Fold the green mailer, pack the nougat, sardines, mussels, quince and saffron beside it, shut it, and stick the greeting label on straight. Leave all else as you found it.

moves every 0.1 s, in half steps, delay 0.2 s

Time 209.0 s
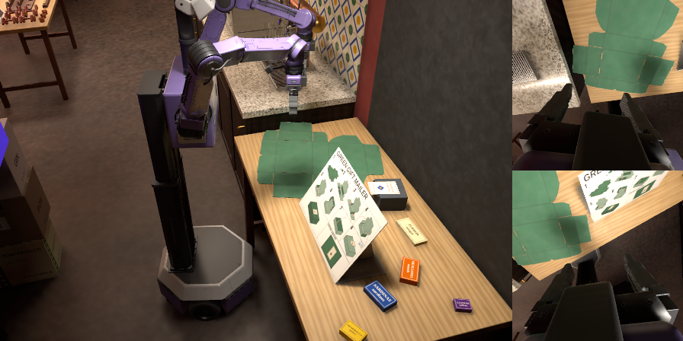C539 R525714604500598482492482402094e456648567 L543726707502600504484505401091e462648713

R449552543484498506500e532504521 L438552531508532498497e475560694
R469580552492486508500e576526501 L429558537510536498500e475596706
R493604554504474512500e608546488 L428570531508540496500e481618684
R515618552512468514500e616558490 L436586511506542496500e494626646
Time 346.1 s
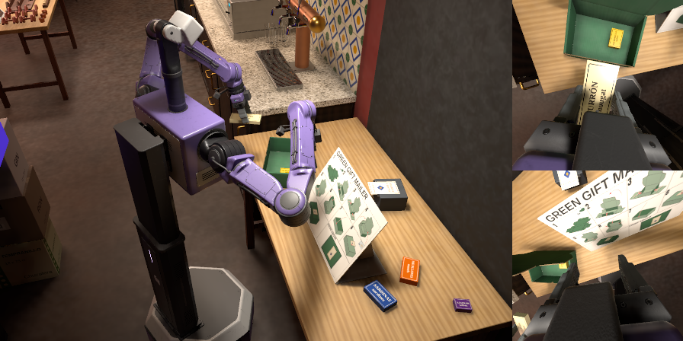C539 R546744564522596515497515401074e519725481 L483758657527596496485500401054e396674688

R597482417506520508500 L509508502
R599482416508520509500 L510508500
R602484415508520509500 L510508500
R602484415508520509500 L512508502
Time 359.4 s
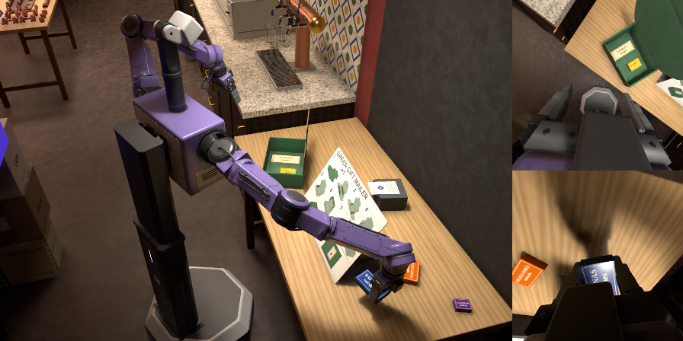C539 R588803465489599512420498441057e517722478 L467731656526594522564500423090e377664677

R413450539529472527500
R411448554526472525500
R418450577517476517500
R429456597509480508500e432512467
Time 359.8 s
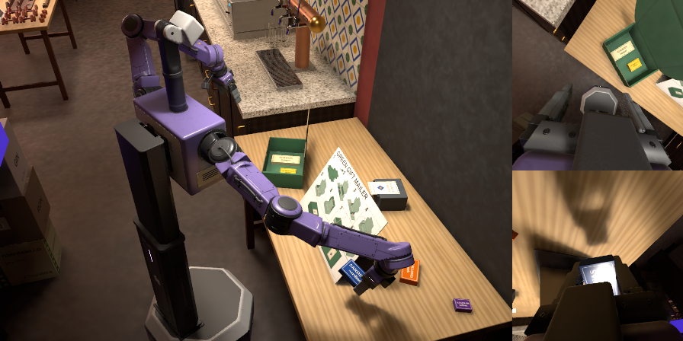C539 R575795469470592525430497428057e512725475 L467731657526594522564500423090e377664677

R444466612500484500500e441516474
R453472619495488493500
R459476622492490491500
R462478624492492488500
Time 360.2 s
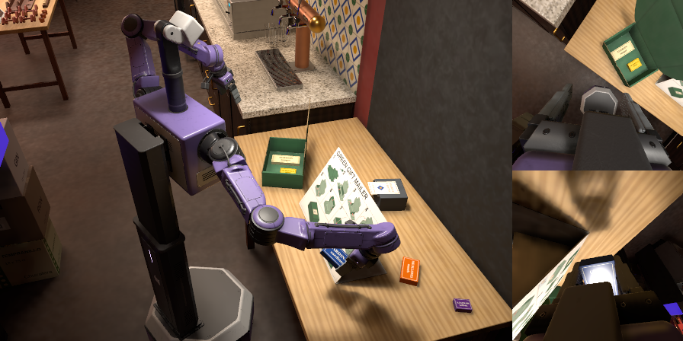C539 R562787484462589526441498420057e499727468 L467731657526594522564500423090e377664677

R462480624492492488500e484502494
R462480624492492488500e496504499
R462480624492492488500
R462480624493492486500
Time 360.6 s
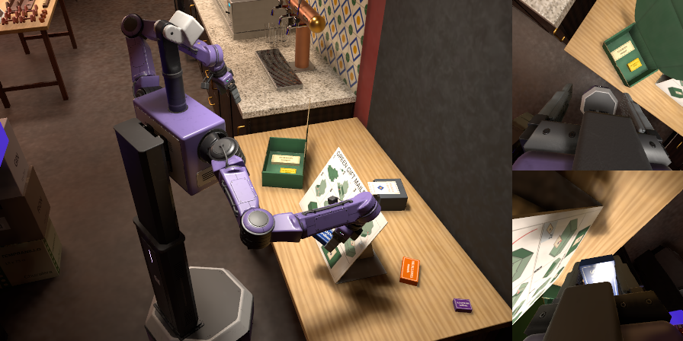C539 R555784505467593518445497417057e494728466 L467731657526594522564500423090e377664677

R462480624495492488500
R459480625496494489500
R459480625500494490500
R456482625504494493500e556488526
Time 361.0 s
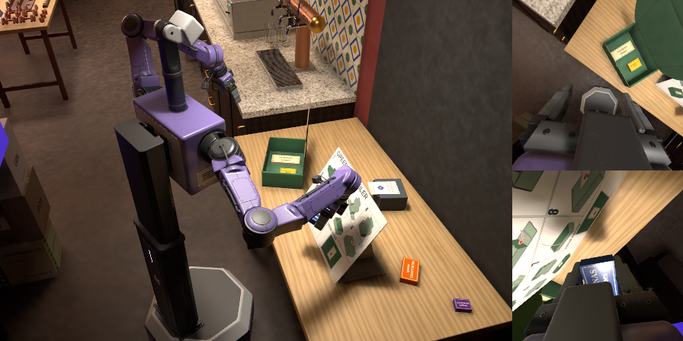C539 R549781527475596511449497414057e497727467 L467731657526594522564500423090e377664677

R455484626509494495500e560490531
R454484628512494495500
R452484627514494496500
R451484628515494497500
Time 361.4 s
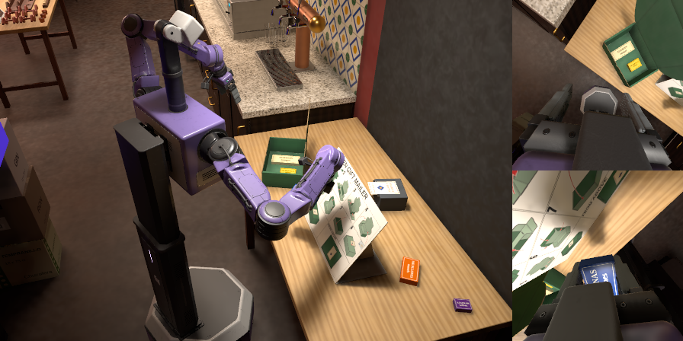C539 R542777548480597511452500412057e507725472 L467731657526594522564500423090e377664677

R451484628517494498500
R451484628518496497500
R449484627518496497500
R449484627518496497500
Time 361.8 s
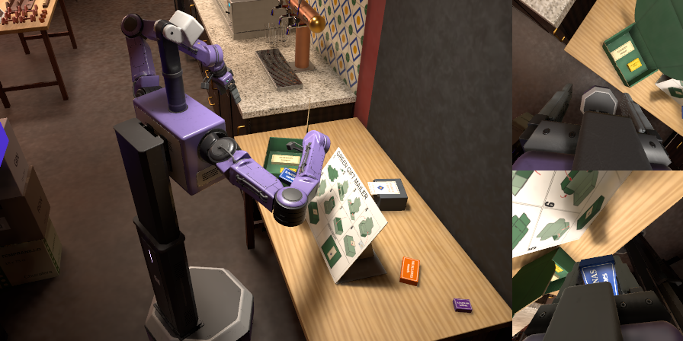C539 R534775571482597518455508411057e520718480 L467731657526594522564500423090e377664677

R449484627517494496500
R451484628517494496500e558456603
R452484627515494497500e550462609
R454486628515494497500e542468615
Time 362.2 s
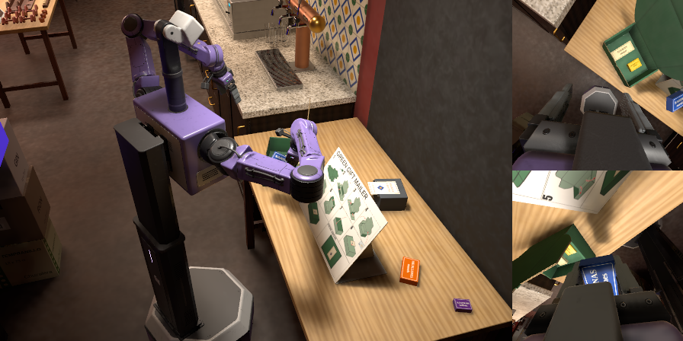C539 R525772593484595527458518411057e532709495 L467731657526594522564500423090e377664677

R461496629511494496500e534470627
R472508628507492495500
R489526626498488493500
R504542620489486491500
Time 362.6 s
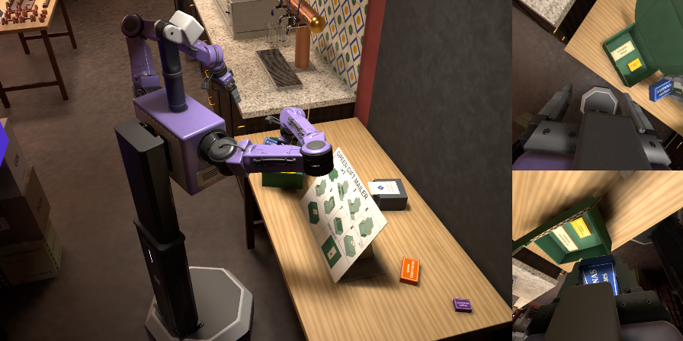C539 R518770615486593533462526411057e540702516 L467731657526594522564500423090e377664677

R519556612482486487500e493510655
R531566604476486485500e480526655
R538570599473484485500e468540651
R542572597472484487500e453548651
